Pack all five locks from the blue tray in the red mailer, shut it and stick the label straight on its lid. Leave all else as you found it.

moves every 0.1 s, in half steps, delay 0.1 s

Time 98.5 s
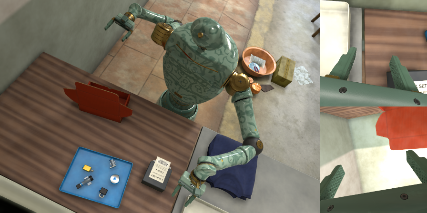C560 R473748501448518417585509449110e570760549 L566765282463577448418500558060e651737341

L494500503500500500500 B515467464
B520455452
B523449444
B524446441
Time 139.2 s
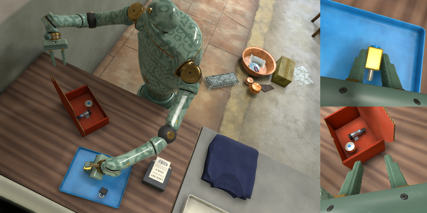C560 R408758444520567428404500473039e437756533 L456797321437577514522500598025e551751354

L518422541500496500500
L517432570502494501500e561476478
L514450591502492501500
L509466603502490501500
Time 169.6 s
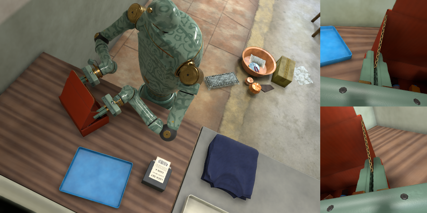C560 R426771423418517446446503584003e453779520 L459770378422517439438498579003e557771365

R508518507492502514500 L509512508491500516500
R504512505
hold
hold
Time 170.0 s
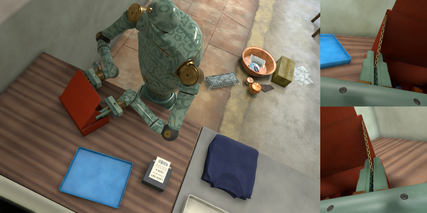C560 R428774424416502445445504584003e454781524 L461773379421503438438498579003e559774366

L503498502502502501518
hold
hold
L498500499503500499500
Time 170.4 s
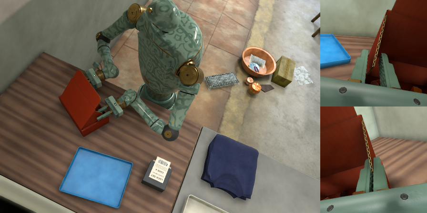C560 R428774424416503445445504584003e455781524 L461773379421503439439498579021e560773366

L502500501
L513498510
L527496521e510508503
L545494533497498501500e516514509
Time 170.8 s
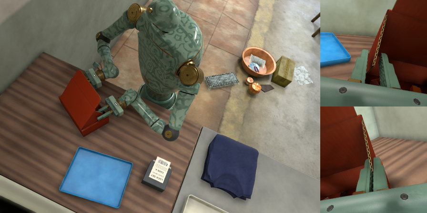C560 R428774424416503445445504584003e455781524 L462773380421504439439497579021e560774366

L557488538498498499500e523518511
L545456515500500496500e518502497
L522422483502502492500e506480478
L505404464503502490500e496464467
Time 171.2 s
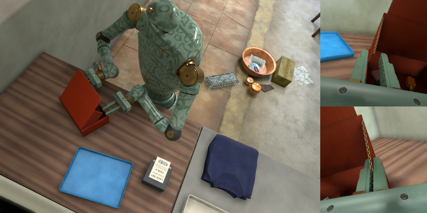C560 R428774424416503445445504584003e454781523 L472769386421505439439498579021e564776367

L499402458504502489500e489458468
L496400459505504487500e478456471
L493402464507504483500e465458477
L486410476510506478500e443460490
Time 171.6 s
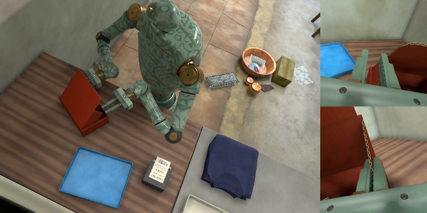C560 R428774424416503445445504584003e454781523 L473749378420513441441500581021e562767360

L481424493513508473500e425464502
L477446512517510471500e414470517
L473464526518512469497e410466526
L468474539517514466500e416450521
